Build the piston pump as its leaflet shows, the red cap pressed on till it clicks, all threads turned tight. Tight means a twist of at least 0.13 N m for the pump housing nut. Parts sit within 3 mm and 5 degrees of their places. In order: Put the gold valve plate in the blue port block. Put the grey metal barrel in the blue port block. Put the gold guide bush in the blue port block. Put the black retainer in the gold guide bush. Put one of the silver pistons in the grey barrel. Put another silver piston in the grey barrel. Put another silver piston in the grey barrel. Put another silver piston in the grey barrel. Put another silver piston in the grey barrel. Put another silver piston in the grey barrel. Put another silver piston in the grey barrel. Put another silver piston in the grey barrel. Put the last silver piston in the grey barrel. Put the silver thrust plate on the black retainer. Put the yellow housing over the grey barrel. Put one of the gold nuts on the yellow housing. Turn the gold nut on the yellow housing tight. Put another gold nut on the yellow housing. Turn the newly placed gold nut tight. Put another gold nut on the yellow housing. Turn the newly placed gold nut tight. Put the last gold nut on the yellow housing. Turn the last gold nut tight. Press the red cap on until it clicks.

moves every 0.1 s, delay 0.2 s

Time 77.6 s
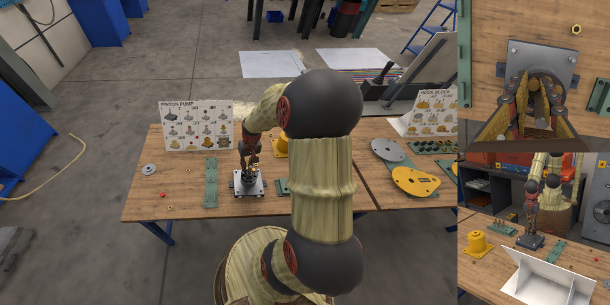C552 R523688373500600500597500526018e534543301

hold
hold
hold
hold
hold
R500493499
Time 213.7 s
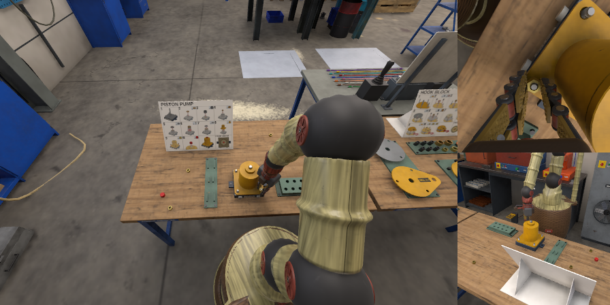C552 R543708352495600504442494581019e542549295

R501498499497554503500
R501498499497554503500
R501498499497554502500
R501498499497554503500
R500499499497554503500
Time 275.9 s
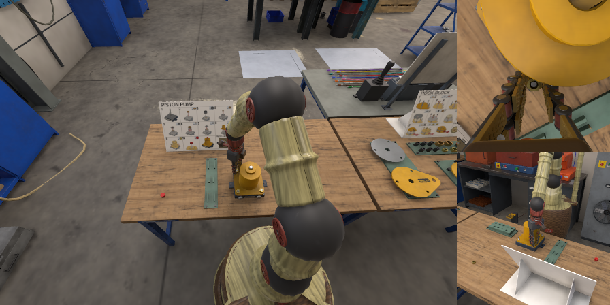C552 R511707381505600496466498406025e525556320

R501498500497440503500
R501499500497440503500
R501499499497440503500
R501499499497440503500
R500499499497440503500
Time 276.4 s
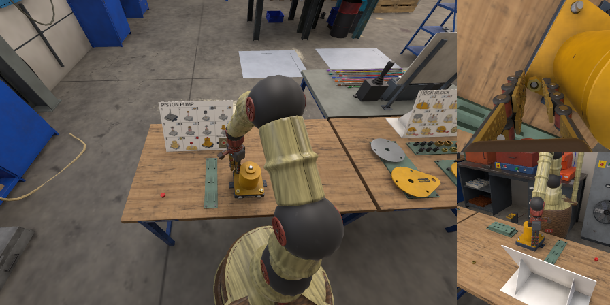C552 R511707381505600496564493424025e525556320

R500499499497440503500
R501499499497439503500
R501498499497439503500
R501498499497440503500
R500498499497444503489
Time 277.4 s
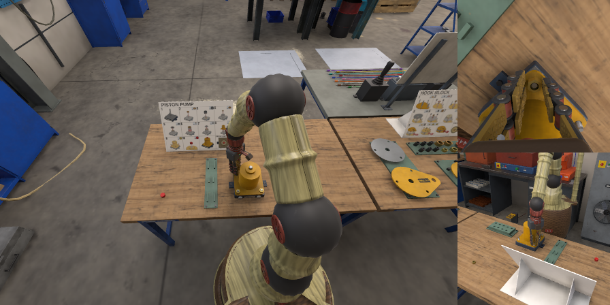C552 R511707381505600495561501579023e525556321

R500498499503560497500
R500498499503561497493
R500498499503561497500
R500498499503560497500
R500498499503560497500
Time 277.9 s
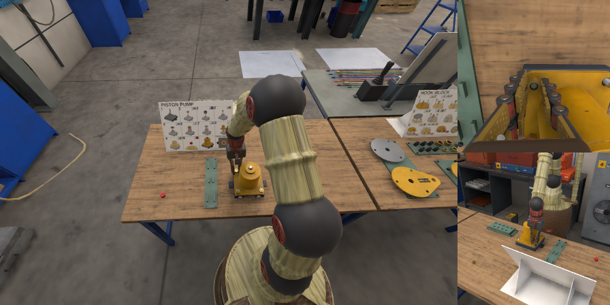C552 R511707381505600495600496501019e525556321

R500498499503560497500
R500498499503560496500
R499498499503560497500
R499498499503561497500
R499498499503561497500
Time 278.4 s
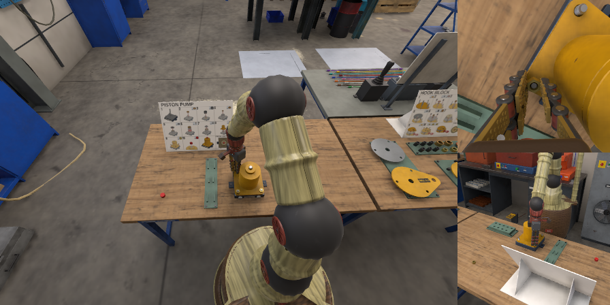C552 R511707381505600495551493414019e525556320

R499498499503560497500
R499498499504560497500
R500499499504557497510
R500499499502538498506
R500499499501513500500
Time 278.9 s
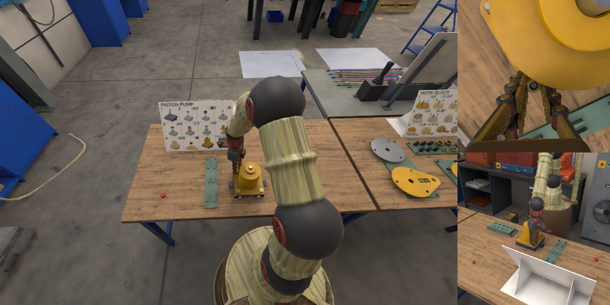C552 R511707381506600495451498413019e525556320

R500499499499480502500
R500498499498455502500
R500498499497442503500
R500498499497440503500
R501499499497440503500
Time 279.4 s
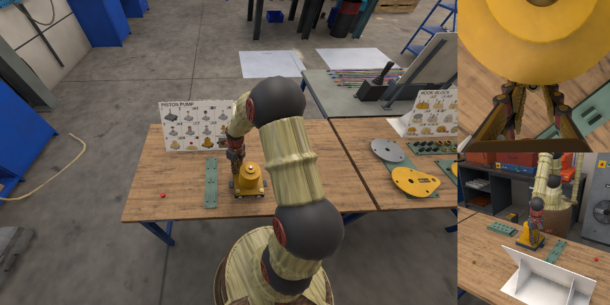C552 R511707381505600495447499415025e525556320

R501498499497440503500
R501498499497440503500
R501498499497440503500
R501499499497440503500
R500499499497440503500
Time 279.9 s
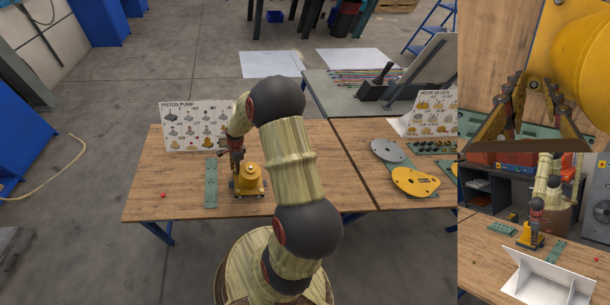C552 R511707381505600495547493412025e525556320

R500499500497439503500
R501499499497439503500
R501499499497440503500
R501499499497440503500
R500498500497440503500
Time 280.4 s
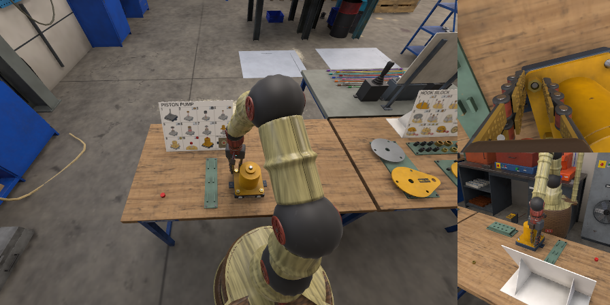C552 R511707381505600495600495497025e525556320

R501498500497443503489
R501498500498462502500
hold
R500498499500497500500
hold
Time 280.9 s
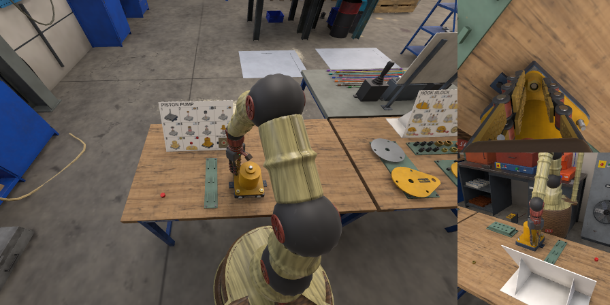C552 R511707381505600495562501579025e525556321

hold
hold
hold
R501499499501523499500
R501499499502547498493
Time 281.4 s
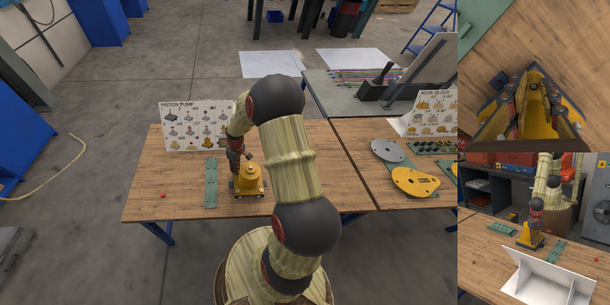C552 R511707381505600495560501580019e525556321

R501499499503560497500
R501498499503560497500
R500498498503560497500
R500498498503560497500
R500498498503560497500
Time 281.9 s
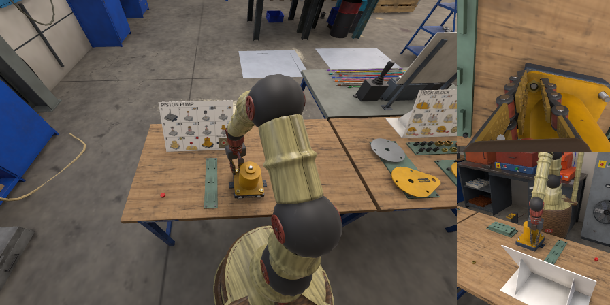C552 R511707381505600495595497531019e525556321

R500498499503560497500
R500498499503560496500
R500498499503560496500
R500498499503560497500
R500498499503561498500
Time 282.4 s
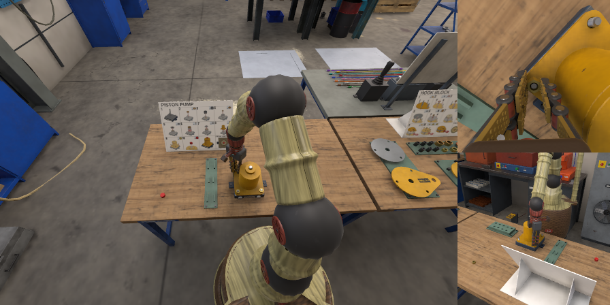C552 R511707381505600495568493427019e525556320

R500498499503561497500
R499498499503560497500
R499499499503560497500
R500499499503557497510
R500498500502538498506
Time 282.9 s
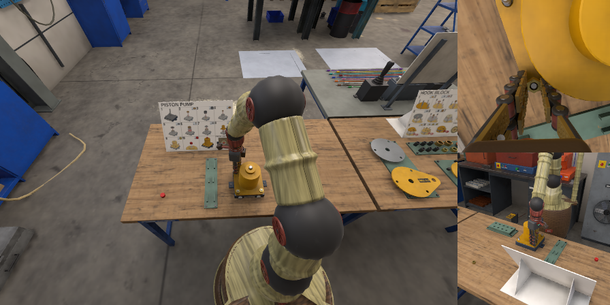C552 R512707381505600495470497405019e525556320

R500498500501512499500
R500498500500480501500
R500498499499456502500
R500499499498442503500
R501499499497439503500
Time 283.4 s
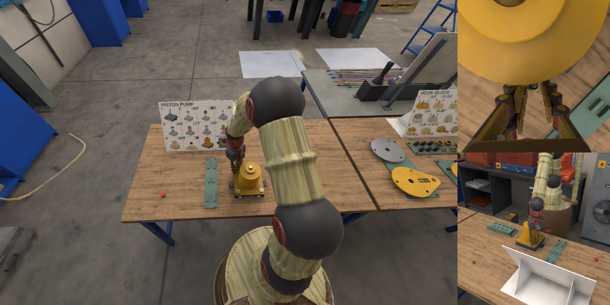C552 R511707381506600495433500426024e525556320

R501499499497440503500
R501498499497440503500
R500498499497440503500
R501498499497440503500
R501499499497440503500
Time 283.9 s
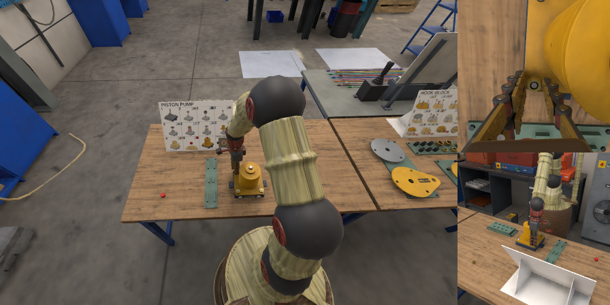C552 R511707381505600496517495402025e525556320

R501499499497440503500
R501499499497439503500
R501499499497439503500
R501499499497440503500
R500499499497440503500
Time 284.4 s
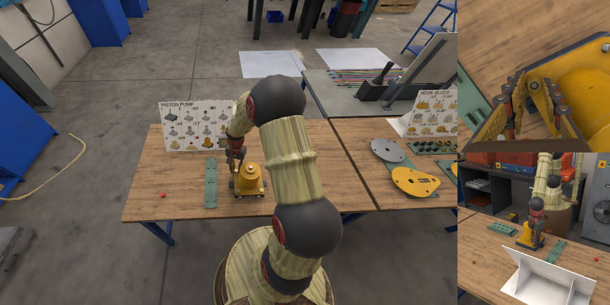C552 R511707381505600496594494466025e525556321

R500498500497440503500
R500498500498443502489
R501498500499462502500
R501498499500488501500
R501498499501520499500
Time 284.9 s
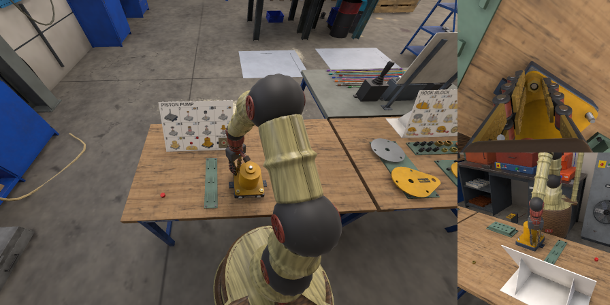C552 R511707381505600495571500571025e525556321

R500498499502544498500
R500499499502558497500
R500499499503561497492
R500498499503561497500
R500498499503560497500
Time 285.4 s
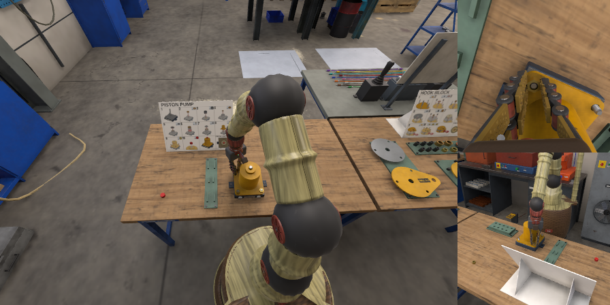C552 R511707381505600495591498542019e525556321

R500498499503560497500
R500498499503560497500
R500498499503560497500
R500498499503560497500
R500498499503560497500
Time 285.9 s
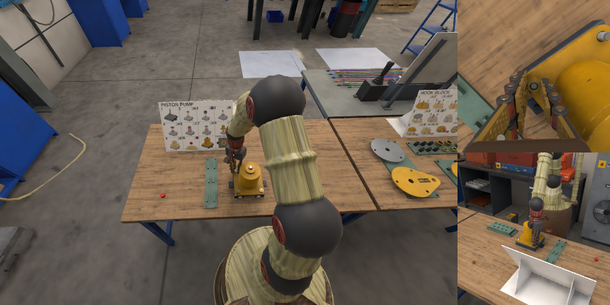C552 R511707381505600495587494451019e525556321

R500498499503561496500
R500498499503561497500
R500498499503560497500
R500498499503560497500
R500499499503557497510
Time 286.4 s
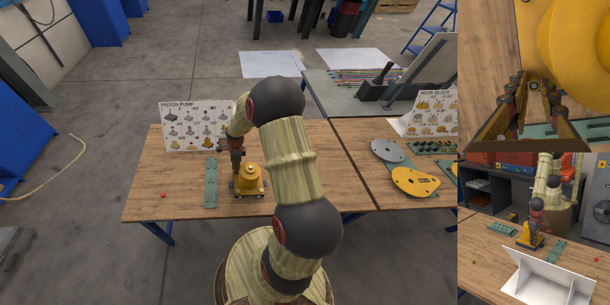C552 R512707381505600495490496401019e525556320

R500499499502538498506
R500499499501516499500
hold
R500498499501500500500
hold
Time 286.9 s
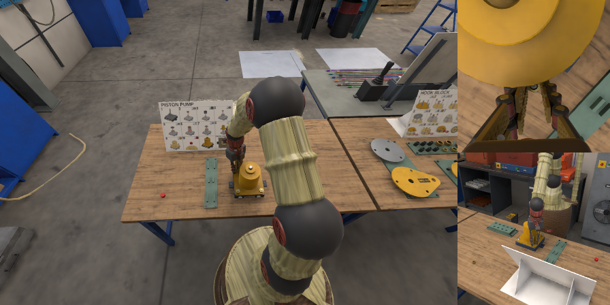C552 R511707381505600495425501434022e525557321

R501498499
hold
hold
hold
R501498499499477501500
R501498499498454502500
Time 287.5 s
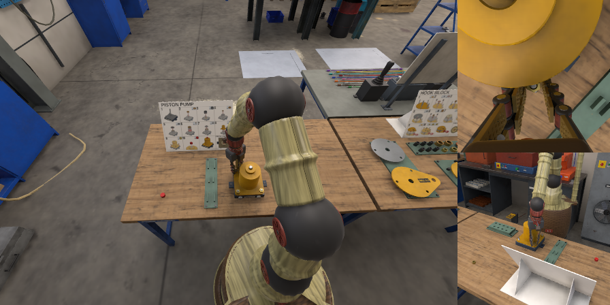C552 R511707381505600496425501434025e525556320

R500499500497441503500
R500499500497440503500
R500499500497440503500
R501498499497440503500
R501498498497440503500
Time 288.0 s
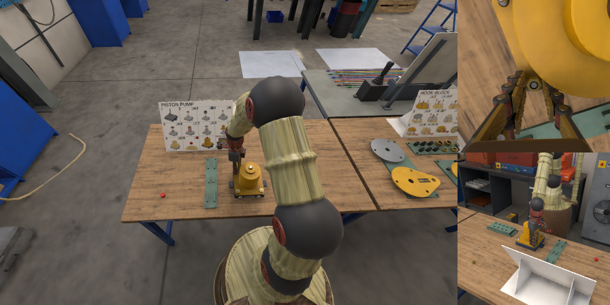C552 R511707381505600496486496401025e525556320

R501498499497439503500
R501499499497439503500
R501499499497440503500
R501499499497440503500
R501498499497440503500
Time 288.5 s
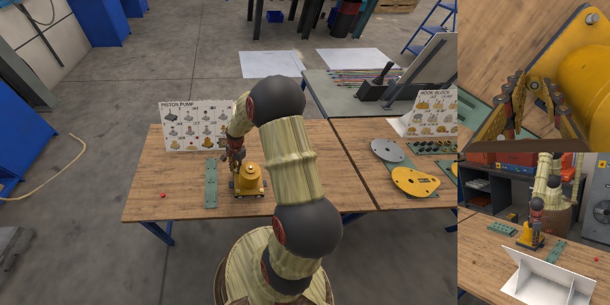C552 R511707381505600496579493439025e525556321

R501499499497440503500
R500499499497440503500
R500499500497440503500
R500498500498443503489
R501498500499462502500
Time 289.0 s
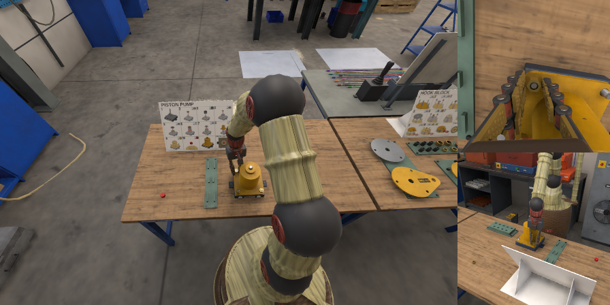C552 R511707381505600495593498537025e525556321

R501498499500487500500
R501498499501520499500
R500498499502544498500
R500498500503558497500
R500499499503560497500
